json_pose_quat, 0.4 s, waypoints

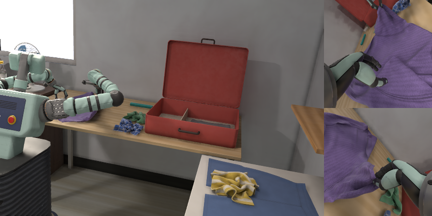R 565 -267 154, 0 0 -100, 100 1 0, 0, tips 12 38 102, 17 45 105, 4 45 104. L 583 35 98, 0 0 -100, -57 82 -1, 32, tips 12 -17 104, 18 -62 105, 3 -61 105. Base. Camera -1209 -1099 748, 93 21 -31, 24 -97 8
{"right": {"position": [0.565, -0.267, 0.154], "rotation": [0.001, 0.703, 0.711, -0.001], "gripper": 0.000, "thumb": [0.012, 0.038, 0.102], "index": [0.017, 0.045, 0.105], "middle": [0.004, 0.045, 0.104]}, "left": {"position": [0.583, 0.035, 0.098], "rotation": [0.002, -0.298, 0.954, -0.003], "gripper": 0.032, "thumb": [0.012, -0.017, 0.104], "index": [0.018, -0.062, 0.105], "middle": [0.003, -0.061, 0.105]}, "base": [0.000, 0.000, 0.000]}

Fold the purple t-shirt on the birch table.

{"right": {"position": [0.569, -0.243, 0.177], "rotation": [0.000, 0.709, 0.705, 0.003], "thumb": [0.016, 0.059, 0.091], "index": [0.016, 0.027, 0.096], "middle": [0.004, 0.038, 0.101]}, "left": {"position": [0.579, 0.092, 0.119], "rotation": [0.000, -0.353, 0.936, -0.001], "gripper": 0.033, "thumb": [0.013, -0.017, 0.104], "index": [0.018, -0.061, 0.105]}}
